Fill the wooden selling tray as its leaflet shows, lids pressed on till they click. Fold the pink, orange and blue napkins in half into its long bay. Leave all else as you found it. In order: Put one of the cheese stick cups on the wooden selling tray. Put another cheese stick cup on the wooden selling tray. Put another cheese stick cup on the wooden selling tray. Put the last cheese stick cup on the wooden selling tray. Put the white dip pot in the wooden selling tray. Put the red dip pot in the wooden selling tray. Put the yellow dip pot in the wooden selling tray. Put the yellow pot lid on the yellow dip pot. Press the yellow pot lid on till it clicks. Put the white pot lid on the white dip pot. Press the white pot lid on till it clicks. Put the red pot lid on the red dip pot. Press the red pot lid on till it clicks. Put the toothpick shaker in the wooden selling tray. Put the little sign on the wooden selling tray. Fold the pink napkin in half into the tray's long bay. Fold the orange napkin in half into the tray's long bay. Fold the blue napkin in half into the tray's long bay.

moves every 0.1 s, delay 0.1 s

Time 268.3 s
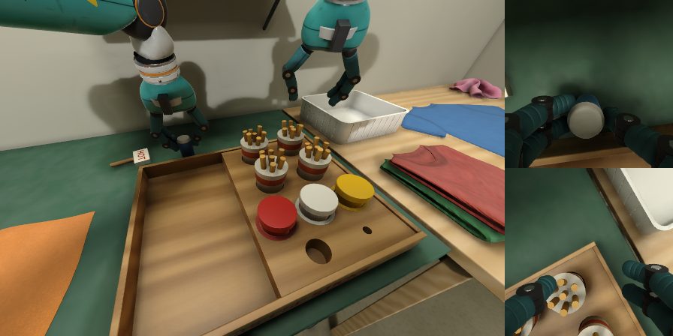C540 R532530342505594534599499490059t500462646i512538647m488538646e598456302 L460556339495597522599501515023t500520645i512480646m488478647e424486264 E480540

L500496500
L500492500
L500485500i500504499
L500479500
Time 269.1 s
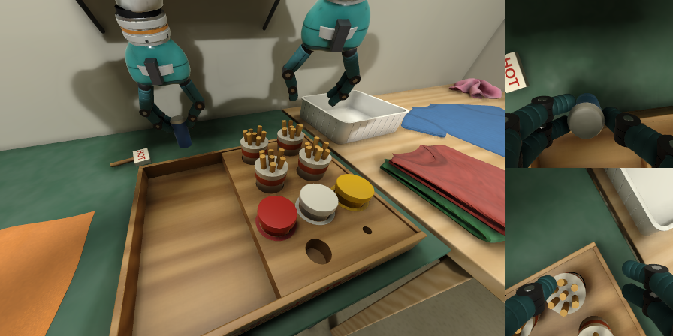C540 R532530342505594534599499490059t500462646i512538647m488538646e598456302 L461542336495597523599501515023t500520645i512480646m488478646e420480264 E480540

L509494476
L511496473e489504494
L512498472
L512499473t500492498
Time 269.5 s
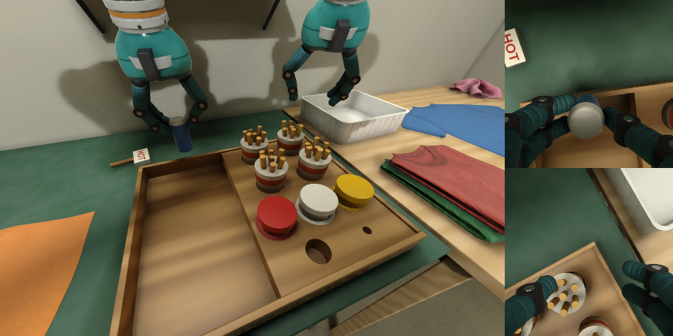C540 R532530342505594534599499490059t500462646i512538647m488538646e598456302 L467539324495597523599501515023t500520645i512481646m488479646e414480261 E480540

L509499480
L506500487
L503500494499500500500
hold
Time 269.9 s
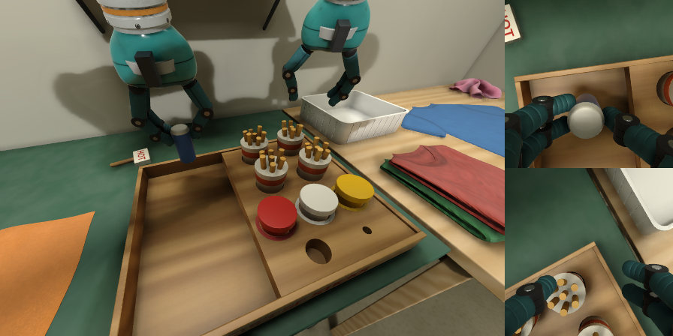C540 R532530342505594534599499490059t500462646i512538647m488538646e598456302 L469539318495597523599501516023t500519646i512480646m488478646e413480260 E480540

L500500500
hold
B499500500
B491500500
B476500500
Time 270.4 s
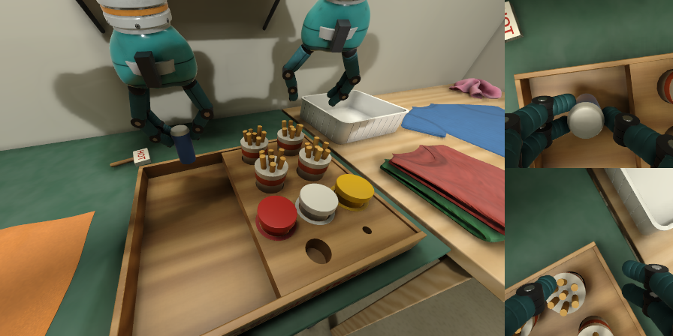C540 R532531341505594534599499490059t500462646i512538647m488538646e598456300 L469539317496597522599501516023t500519646i512480646m488478646e413480259 E480540

B460500499
B451500499
B450500499
B456500499
